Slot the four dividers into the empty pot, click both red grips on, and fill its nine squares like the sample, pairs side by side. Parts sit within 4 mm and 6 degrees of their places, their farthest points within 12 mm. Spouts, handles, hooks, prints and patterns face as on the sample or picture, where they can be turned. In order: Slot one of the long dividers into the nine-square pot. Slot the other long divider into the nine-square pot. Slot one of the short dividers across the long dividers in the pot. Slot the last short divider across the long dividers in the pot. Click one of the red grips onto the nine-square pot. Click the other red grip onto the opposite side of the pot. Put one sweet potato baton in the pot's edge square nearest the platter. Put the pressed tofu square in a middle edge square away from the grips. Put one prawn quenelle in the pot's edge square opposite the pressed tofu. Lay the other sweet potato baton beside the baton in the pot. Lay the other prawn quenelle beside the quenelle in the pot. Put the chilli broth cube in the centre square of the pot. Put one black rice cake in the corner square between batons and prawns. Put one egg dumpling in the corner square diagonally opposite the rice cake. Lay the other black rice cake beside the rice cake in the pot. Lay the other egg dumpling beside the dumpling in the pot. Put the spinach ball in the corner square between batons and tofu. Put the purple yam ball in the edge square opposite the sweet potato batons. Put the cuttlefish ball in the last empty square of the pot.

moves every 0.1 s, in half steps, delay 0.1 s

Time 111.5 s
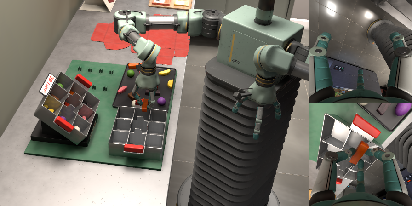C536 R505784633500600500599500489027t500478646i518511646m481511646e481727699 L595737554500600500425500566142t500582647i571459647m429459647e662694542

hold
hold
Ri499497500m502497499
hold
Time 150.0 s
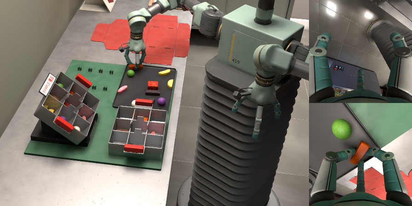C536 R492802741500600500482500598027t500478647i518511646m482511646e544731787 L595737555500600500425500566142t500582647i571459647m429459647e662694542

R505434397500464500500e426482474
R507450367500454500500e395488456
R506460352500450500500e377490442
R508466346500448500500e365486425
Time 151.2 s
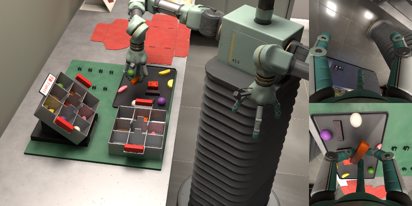C536 R494785680500600500421500561027t500478647i518511646m482511646e496723750 L594737554500600500425500566142t500582647i571459647m429459647e662694542

R510474343500446502500
R508478342498446500500
R507486348498448500500
R508502365498454500500
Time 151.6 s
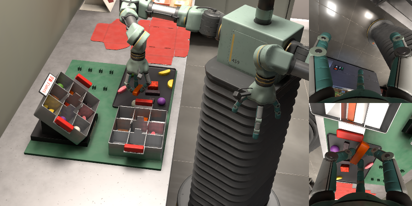C536 R495781652500600500405500533027t500478647i518511646m482511646e483718718 L595737554500600500425500566142t500582647i571459647m429459647e662694542

R507518389498462500500
R505528426498474502500
R505530458
R504522482
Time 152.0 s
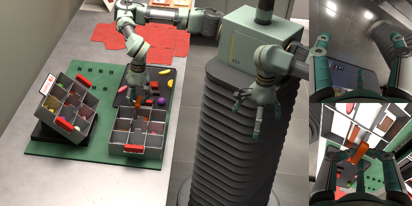C536 R495783635500600500401500513027t500478647i518511646m482511646e481718703 L595737554500600500425500566142t500582647i571459647m429459647e662694542

R501512494500498500500
hold
hold
R502498502
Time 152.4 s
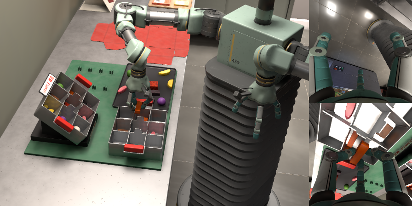C536 R496786633500600500401500512027t500478647i518511646m482511646e481719702 L595737554500600500425500566142t500582647i571459647m429459647e662694542

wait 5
R502496502
hold
hold
R502510502
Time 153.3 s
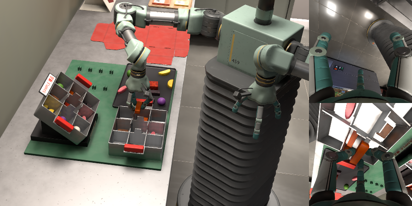C536 R495786634500600500401500512027t500478647i518511646m482511646e481719702 L595737554500600500425500566142t500582647i571459647m429459647e662694542

R502522502
R502534502
R502534500
R502524500
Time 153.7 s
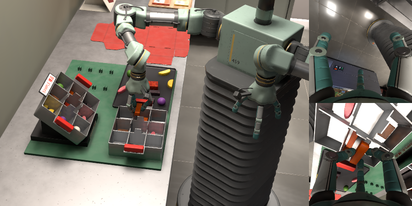C536 R495790634500600500401500512027t500478647i518511646m482511646e480721702 L595737554500600500425500566142t500582647i571459647m429459647e662694542

hold
hold
hold
hold
Rt500502500i499498500m502498499
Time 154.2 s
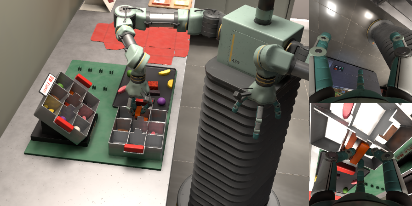C536 R495792634500600500401500512027t500478647i518511646m482511646e480722702 L595737554500600500425500566142t500582647i571459647m429459647e662694542

Rt500501500i499500500m501500500
Rt500499500i501501500m499501500
Rt500497499i503501500m497501500
Rt500496500i504502500m496502500
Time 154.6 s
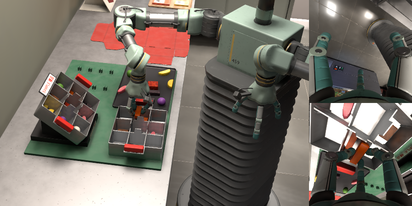C536 R495792634500600500401500512030t500476647i519512646m481512647e480722702 L595737554500600500425500566142t500582647i571459647m429459647e662694542

Rt500497500
Ri503501500m497502500
Rm498501500
hold
Rm499500500
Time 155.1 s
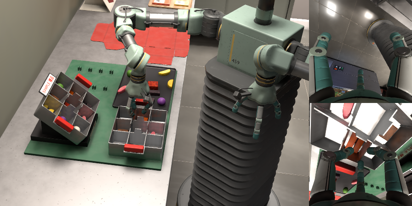C536 R495792634500600500401500512038t500473647i523513647m477514647e480722702 L595737554500600500425500566142t500582647i571459647m429459647e662694542

R502492500
R502482502
R502468509
R499452522
R498452530
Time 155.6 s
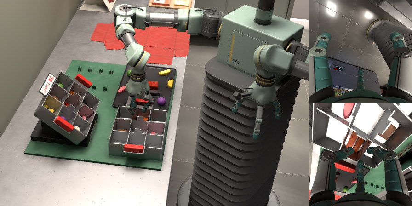C536 R495788635500600500401500512038t500473647i523513647m476514647e481720703 L595737554500600500425500566142t500582647i571459647m429459647e662694542

R497464534
R498480528
R500490520
hold
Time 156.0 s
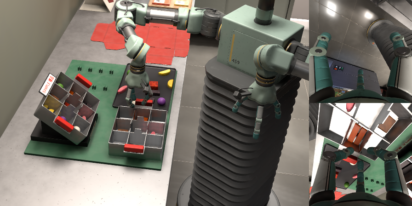C536 R495784639500600500401500512038t500473647i523513647m476514647e481718708 L595737554500600500425500566142t500582647i571459647m429459647e662694542

hold
hold
hold
R501486506t500499500i501500500
R499474514500502500500
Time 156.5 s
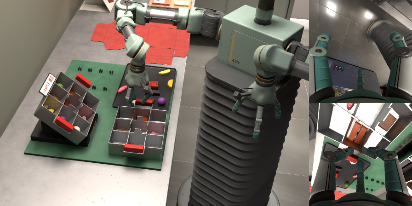C536 R495784640500600500401500512038t500473647i524513647m476514647e481718709 L595737554500600500425500566142t500582647i571459647m429459647e662694542

R489466541500510500500
R481466574500520500500
R469480610500530500500
R461496639500538500500
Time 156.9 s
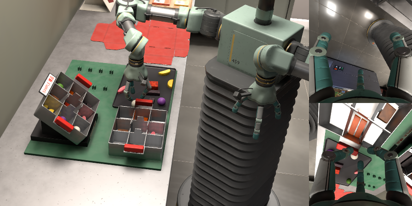C536 R492779648500600500402500520039t500472647i524514647m476514647e483717719 L595737554500600500425500566142t500582647i571459647m429459647e662694542

R458512655500542500500
R456524660500544500500
R456532660500544500500
R458542655500542500500
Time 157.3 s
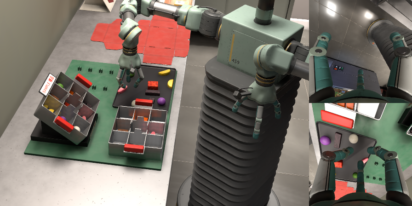C536 R484782673500600499409500542039t500472647i524514647m476514647e491721743 L595737555500600500425500566142t500582647i571459647m429459647e662694542

R463552637500538500500
R470558614502530500500
R479556579502522500500
R488546547
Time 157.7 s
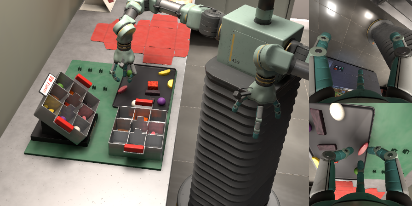C536 R479791692500600499418501557039t500472647i524514647m476514647e502725758 L595737555500600500425500566142t500582647i571459647m429459647e662694542

R496530522
hold
hold
hold
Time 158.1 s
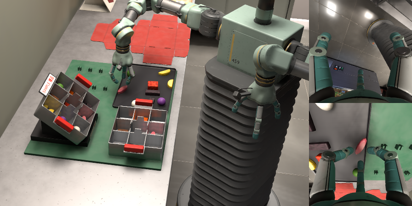C536 R478795694500600500420500559039t500472647i524514647m476514647e503725760 L594737554500600500425500566142t500582647i571459647m429459647e662694542

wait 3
R502498498
hold
hold
R504496499
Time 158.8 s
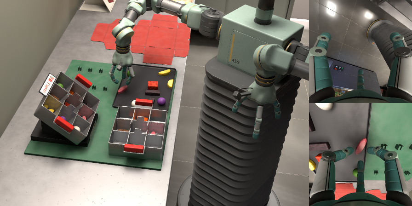C536 R478795694500600500420500559039t500472647i524514647m476514647e503725760 L595737554500600500425500566142t500582647i571459647m429459647e662694542

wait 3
R500508500500502502500
R498522502
R498542502500504500500
R500552502
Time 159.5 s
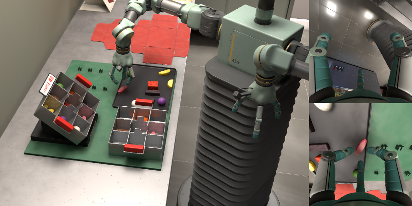C536 R478797694500600500420500560039t500472647i524514647m476514647e502725759 L595737554500600500425500566142t500582647i571459647m429459647e662694542

R504548499
R509536494
R517518489
R521508486
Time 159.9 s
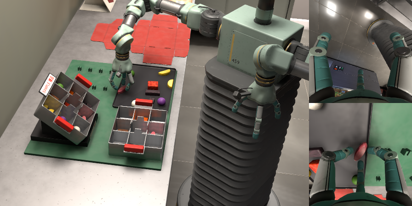C536 R478805694500600500421500561039t500472647i524514647m476514647e501726757 L594737554500600500425500566142t500582647i571459647m429459647e662694542

R521502486
R521502486
R519502488
R517504489
